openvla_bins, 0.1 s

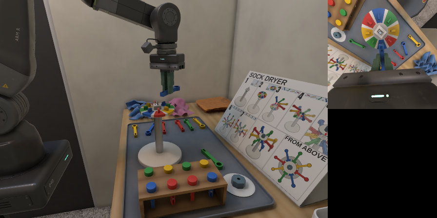R 14 -67 612, 4 93 36, -82 -18 55, 11. Base. Camera 396, -4 -93 -36

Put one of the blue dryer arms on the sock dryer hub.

128 129 129 128 128 128 1 128 128 128
